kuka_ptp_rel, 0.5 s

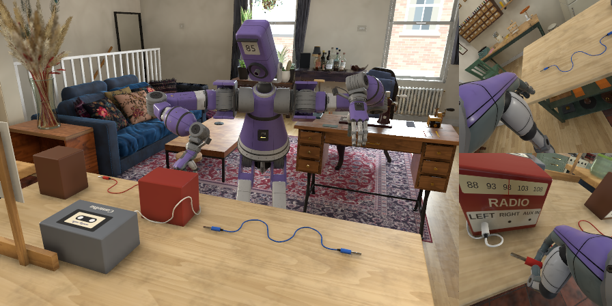R joints 122 74 -111 133 -137 80 -50, 446 -287 36, 15 24 -96, 56 -82 -12, 1, tips 18 35 105, 19 57 107, 7 45 63, -10 43 56. L joints 140 95 -82 130 86 -83 36, 400 347 243, 0 0 -100, -100 0 0, 96, tips 15 12 123, 21 -106 124, 4 -106 125, -13 -107 122. Torso joints 392. Base. Camera 1744 35 646, -94 -11 -34, -12 99 0

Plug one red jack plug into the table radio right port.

R: PTP_REL {A1 -1.70, A2 -10.27, A3 5.65, A4 -5.32, A5 13.89, A6 13.98, A7 28.56}
R: GRIP(0.0)
L: PTP_REL {A1 0.09, A2 -0.01, A3 0.08, A4 0.00, A5 0.08, A6 -0.10, A7 0.00}
